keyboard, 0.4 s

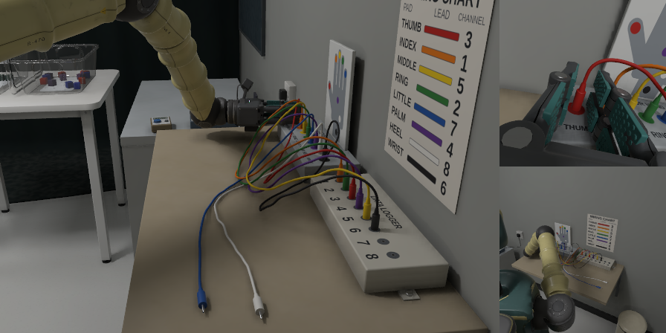R 116 349 1209, 100 0 -5, -5 0 -100, 23. Base. Camera 1219, 0 38 92, 100 0 0

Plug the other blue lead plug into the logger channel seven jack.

> a40 r28 w4 i7 e2 l1 z10
